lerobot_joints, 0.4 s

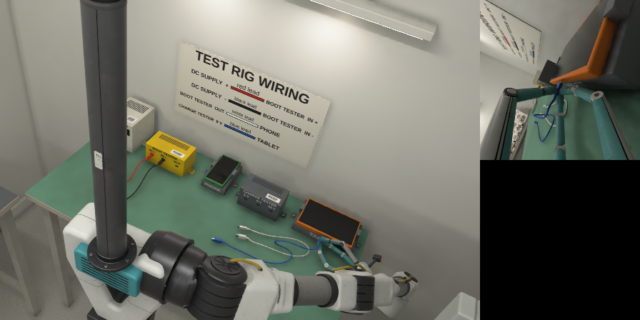R joints 64 50 -118 26 -146 -89 56, 603 -397 39, 49 87 -10, -9 -7 -99, 0, tips 0 -12 197, 3 2 200, -3 2 199. Torso joints 390. Base. Camera -427 -312 1233, 71 18 -68, 38 -91 16
{"j1.pos": 63.6, "j2.pos": 49.7, "j3.pos": -118.4, "j4.pos": 26.2, "j5.pos": -146.2, "j6.pos": -88.9, "j7.pos": 56.2, "grip.pos": 0, "thumb_x.pos": 0.0, "thumb_y.pos": -12.0, "thumb_z.pos": 196.9, "index_x.pos": 3.2, "index_y.pos": 1.6, "index_z.pos": 199.5, "middle_x.pos": -3.0, "middle_y.pos": 1.9, "middle_z.pos": 198.8, "t1.pos": 390.0, "forward.pos": 0.0, "left.pos": 0.0, "turn_left.pos": 0.0}

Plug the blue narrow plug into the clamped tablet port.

{"j1.pos": 63.4, "j2.pos": 48.5, "j3.pos": -117.9, "j4.pos": 24.1, "j5.pos": -146.0, "j6.pos": -89.0, "j7.pos": 57.2, "grip.pos": 32, "thumb_x.pos": 0.0, "thumb_y.pos": 16.5, "thumb_z.pos": 185.1, "index_x.pos": -38.1, "index_y.pos": -21.8, "index_z.pos": 171.7, "middle_x.pos": 37.3, "middle_y.pos": -21.1, "middle_z.pos": 172.7, "t1.pos": 390.0, "forward.pos": -0.1, "left.pos": 0.1, "turn_left.pos": 0.0}
